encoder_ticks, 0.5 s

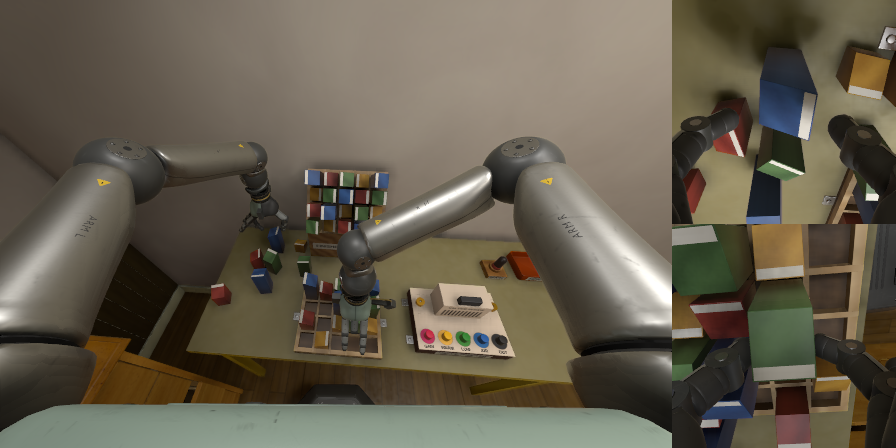R joints 93 11 -121 118 -63 -11 17, 357 -49 116, 0 -3 -100, -100 7 0, 34, tips 0 -27 144, 23 86 142, 0 24 146, -23 80 144. L joints 94 19 -129 57 -59 24 -138, 665 240 138, -1 -1 -100, -2 -100 1, 61, tips 0 40 144, 23 -103 129, 0 -38 146, -23 -102 129. Torso joints 848. Base. Camera 135 1 768, 66 0 -75, 1 -100 0
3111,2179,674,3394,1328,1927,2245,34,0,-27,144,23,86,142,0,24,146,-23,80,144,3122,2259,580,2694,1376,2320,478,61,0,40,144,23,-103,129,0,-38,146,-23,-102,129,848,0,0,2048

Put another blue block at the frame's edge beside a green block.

3110,2181,672,3394,1329,1926,2243,19,0,-5,137,23,86,142,0,-9,131,-23,80,145,3121,2257,581,2693,1376,2320,480,61,0,40,144,23,-102,129,0,-38,146,-23,-102,130,848,0,0,2048
